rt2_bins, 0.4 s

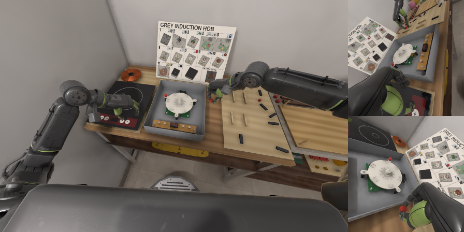R 507 -168 122, -1 0 -100, 80 61 -1, 3, tips 15 34 124, 16 59 125, 7 45 63, -10 43 56, -22 42 51. L 399 223 108, 3 -1 -100, -59 81 -3, 37, tips 15 -21 124, 23 -73 125, 7 -72 125, -10 -40 66, -22 -39 60. Base. Head 3 55. Camera 95 3 551, 57 3 -82, 5 -100 0

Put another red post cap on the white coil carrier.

0 171 175 108 128 128 130 254 128 128 128 128 128 128 128 128 128 128 128 128 128 128 128 128 129 128 128 128 128 157 128 128 128 128 128 128 128 128 128 128 128 128 128 128 128 128 128 128 128 128
